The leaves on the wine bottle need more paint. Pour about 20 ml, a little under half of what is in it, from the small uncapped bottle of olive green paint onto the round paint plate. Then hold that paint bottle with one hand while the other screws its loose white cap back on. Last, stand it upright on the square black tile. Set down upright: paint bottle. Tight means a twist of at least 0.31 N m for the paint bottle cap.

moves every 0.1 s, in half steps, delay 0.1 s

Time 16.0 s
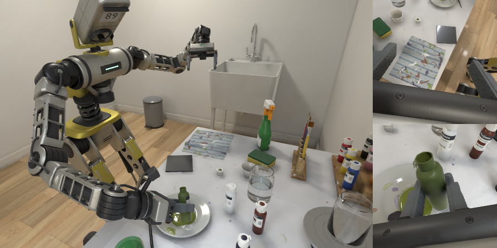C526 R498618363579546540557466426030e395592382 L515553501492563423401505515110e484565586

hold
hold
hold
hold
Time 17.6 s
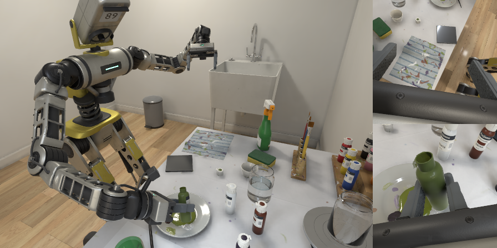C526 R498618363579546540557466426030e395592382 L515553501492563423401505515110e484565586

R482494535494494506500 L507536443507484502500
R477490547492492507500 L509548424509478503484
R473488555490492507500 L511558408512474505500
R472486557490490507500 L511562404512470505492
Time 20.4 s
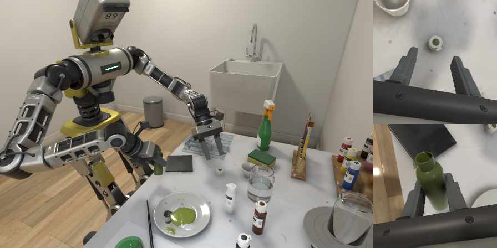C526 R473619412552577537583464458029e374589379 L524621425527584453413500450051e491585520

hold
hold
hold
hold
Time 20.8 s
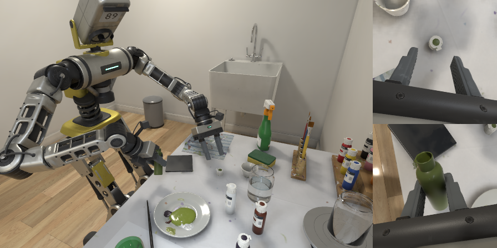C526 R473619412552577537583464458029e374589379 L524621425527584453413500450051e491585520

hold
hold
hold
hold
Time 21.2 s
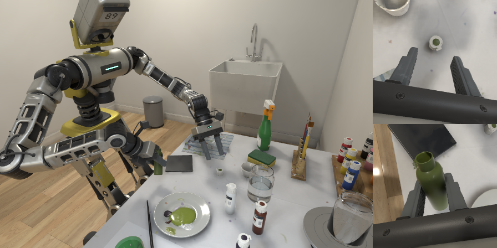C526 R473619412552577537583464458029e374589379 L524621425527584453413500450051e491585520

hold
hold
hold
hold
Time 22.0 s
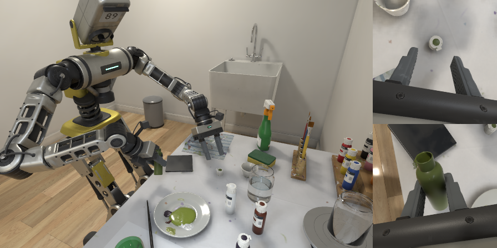C526 R473619412552577537583464458029e374589379 L524621425527584453413500450051e491585520

hold
hold
hold
hold
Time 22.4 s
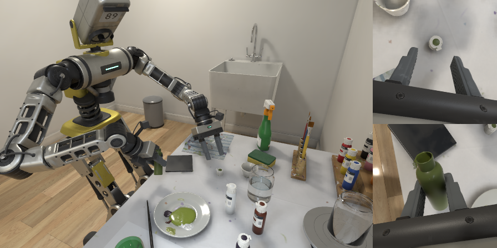C526 R473619412552577537583464458029e374589379 L524621425527584453413500450051e491585520

hold
hold
L503508495500496500500
L506518487500492500500
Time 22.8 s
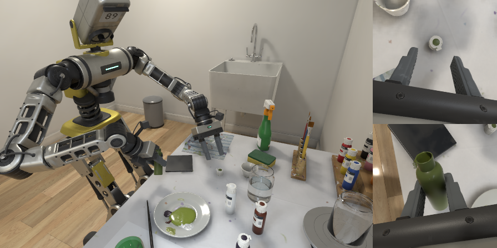C526 R473619412552577537583464458029e374589379 L524621425527584453413500450051e491585520

L508532479500488500500
L513542475500486500491
L513542475500488500500
L512536479500492500494
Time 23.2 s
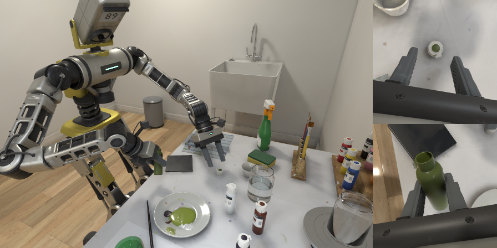C526 R473619412552577537583464458029e374589379 L526627421531584455418500443046e488586514

L508524487
L506514492
hold
hold
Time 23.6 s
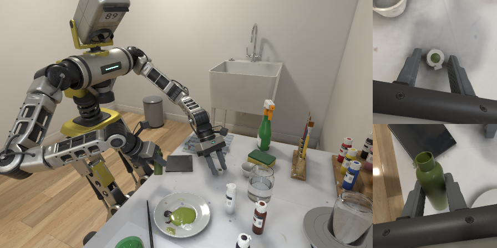C526 R473619412552577537583464458029e374589379 L528633417533584456420500440040e486586510

L500500500500500500460
L500500500
hold
hold
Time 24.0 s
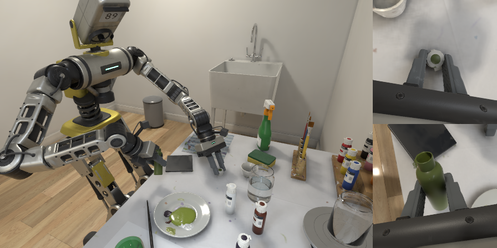C526 R473619412552577537583464458029e374589379 L528633417533584456420500440024e486586509

hold
hold
hold
hold
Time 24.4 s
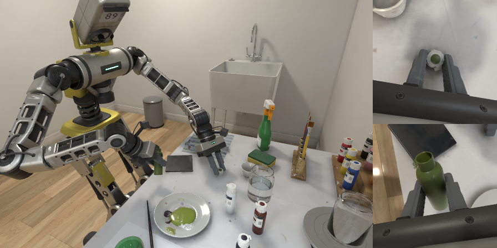C526 R473619412552577537583464458029e374589379 L528633417533584456420500440024e486586509

hold
hold
hold
hold
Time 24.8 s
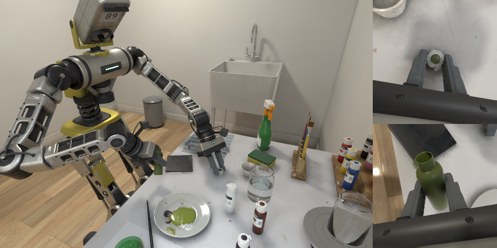C526 R473619412552577537583464458029e374589379 L528633417532584456420500440024e486586509

hold
hold
hold
hold
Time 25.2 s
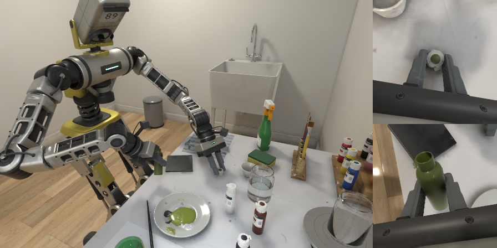C526 R473619412552577537583464458029e374589379 L528633417532584456420500440024e486586509

L501498502
L496492506500502500500
L489484512500508500500
L477480526500518500500
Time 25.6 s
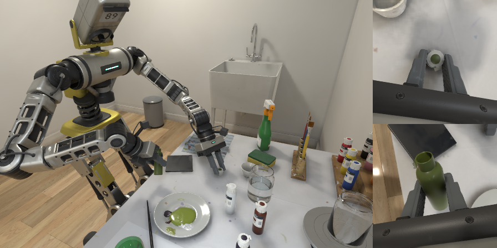C526 R473619412552577537583464458029e374589379 L527632418532584456420500441024e486586510

L465482541500530500500e511518561
L454492555500538500500
L451504558500540500500
L459514549501534502500
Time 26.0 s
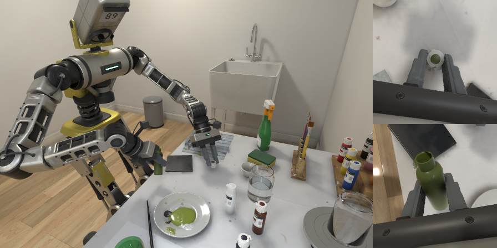C526 R473619412552577537583464458029e374589379 L520629426523584450409500458024e489589523

L471522533501524502500
L485518518500512500500
L494514506500504500522
hold
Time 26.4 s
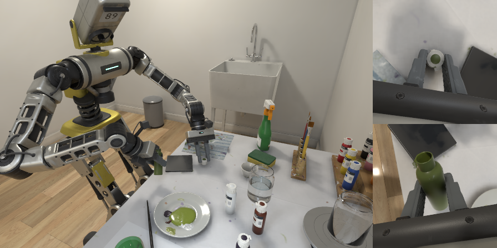C526 R473619412552577537583464458029e374589379 L514632434513584447403500475024e489591533

hold
hold
hold
L500492500503496501500
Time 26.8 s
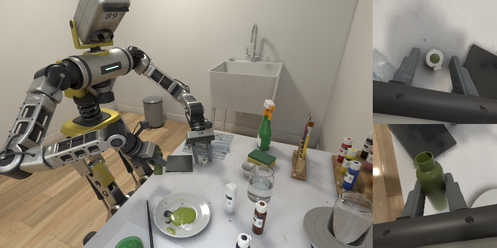C526 R473619412552577537583464458029e374589379 L513633434513584447403500476046e489591533

L502484499506490504500
L501474497509482510500
L502470499517470513500
L502474499523458518500
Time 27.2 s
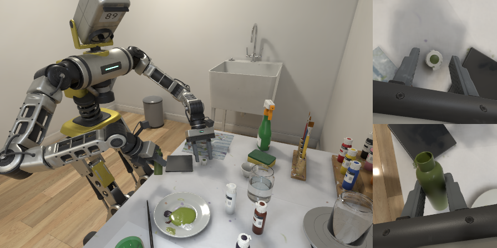C526 R473619412552577537583464458029e374589379 L514630434514586452405497468046e490590530

L503480501526450521503
L501484504531446524500
L499486504531444524500
L497488503531444524500
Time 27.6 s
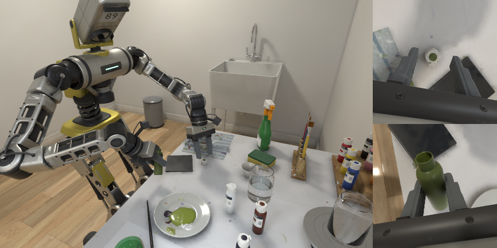C526 R473619412552577537583464458029e374589379 L514625434513596474423493436049e490584517

L497488503528448522500
L496488501520462517500
L498492501514476510500
L500498500506488504500
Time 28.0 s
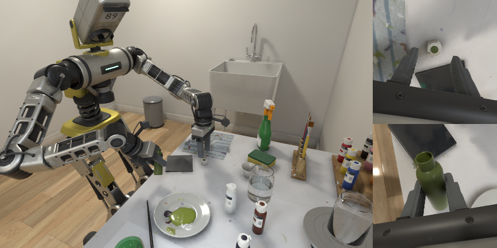C526 R473619412552577537583464458029e374589379 L513623435502600497453498412049e488577504

hold
L501500502500500500500
hold
L500500500
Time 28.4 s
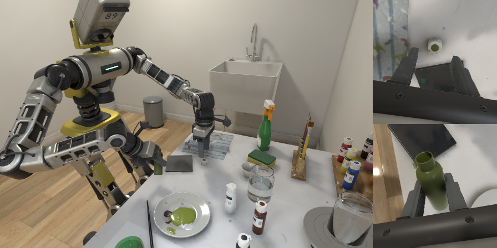C526 R473619412552577537583464458029e374589379 L513622435500600500458500409049e488575502

hold
hold
hold
hold
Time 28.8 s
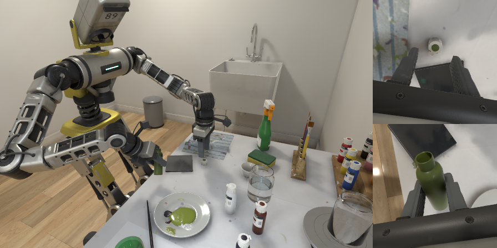C526 R473619412552577537583464458029e374589379 L513622435500600500458500409049e488575502

hold
hold
hold
hold
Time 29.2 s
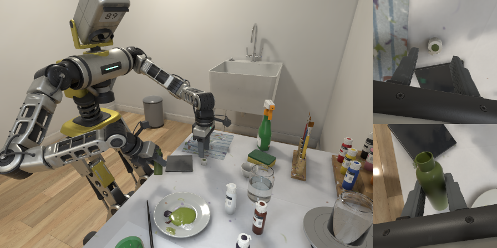C526 R473619412552577537583464458029e374589379 L513622435500600500458500409049e488575502

hold
hold
hold
hold
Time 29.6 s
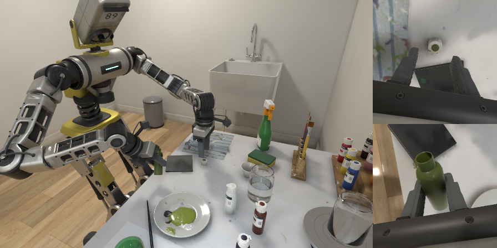C526 R473619412552577537583464458029e374589379 L513622435500600500458500409049e488575502

hold
hold
hold
hold
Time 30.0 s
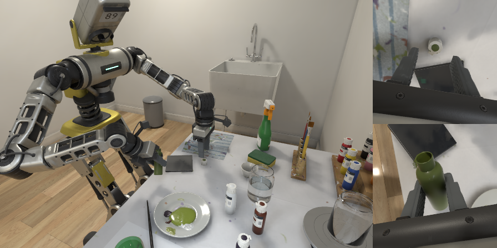C526 R473619412552577537583464458029e374589379 L513622435500600500458500409049e488575502

hold
hold
L500508500
L500518500500498500500
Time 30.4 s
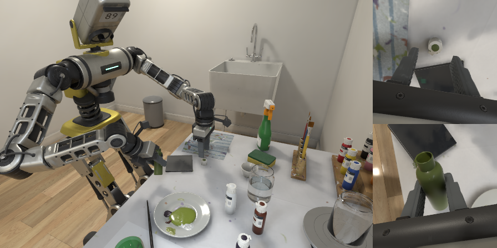C526 R473619412552577537583464458029e374589379 L513622435500600500458500409049e488575502

L499532498
L499542498500498500494
L499542498
L501536497499498498496
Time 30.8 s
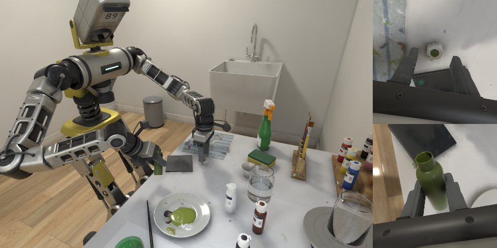C526 R473619412552577537583464458029e374589379 L513629435500600500459500409044e487577501

L500526500
L500514500500500500500
L502506499
hold
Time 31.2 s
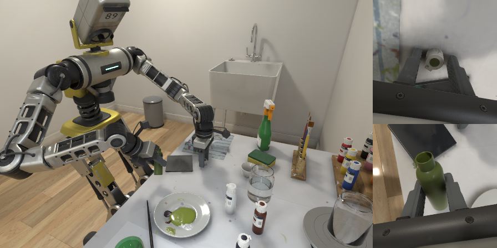C526 R473619412552577537583464458029e374589379 L513635434500600500460500409040e485579501

hold
L500498500500500500460
hold
hold
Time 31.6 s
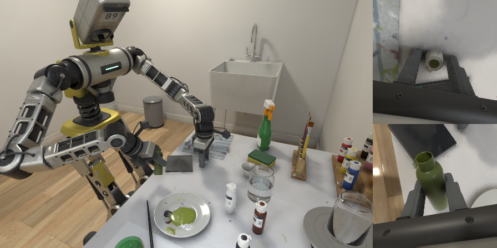C526 R473619412552577537583464458029e374589379 L513635434500600500459500409034e485579501

hold
hold
hold
L501486497492492501500
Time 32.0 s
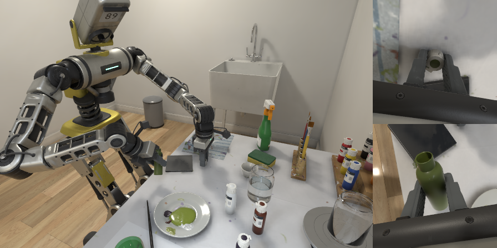C526 R473619412552577537583464458029e374589379 L513635434500600500459500409024e485579501

L500468494484482503500
L489446485475468506500e507522534
L471432476465456509500e500534538
L447426467463448514500
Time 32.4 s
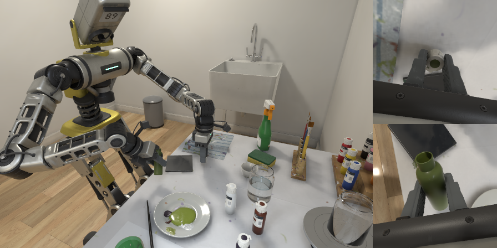C526 R473619412552577537583464458029e374590379 L512628432499599488472489405024e487581505

L426428459462444520500
L413432457463444522500
L407434460466444524500
L411438478469442529500
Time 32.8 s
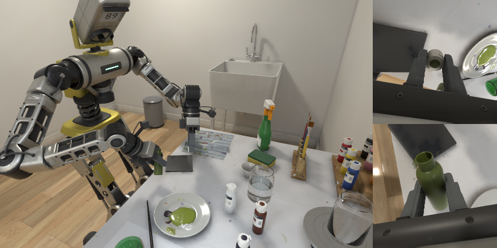C526 R473619412552577537583464458029e374589379 L498612424497591460515460409024e482591510

L413446498472442532500e467538515
L420456519477446535500e484530528
L428464530482452535500e477530526
L443474527488464529500
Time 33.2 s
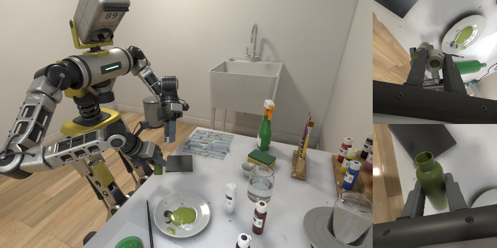C526 R473619412552577537583464458029e374589379 L479600423500580441559452435024e475599513

L464482518493476519500
L484492509497488509500
L494498502
hold
